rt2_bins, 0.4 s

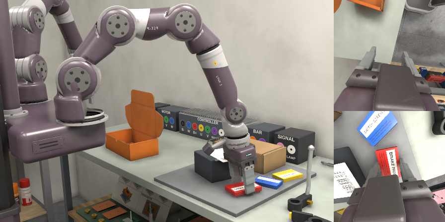R 438 -403 34, 13 -4 -99, -29 -96 0, 54. L 340 382 193, 1 1 -100, -100 2 -1, 73. Base. Camera -347 -1039 464, 61 76 -21, 77 -63 -3

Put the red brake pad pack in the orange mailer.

0 127 134 193 128 128 128 120 128 128 128 128 128 128 57 128 128 128
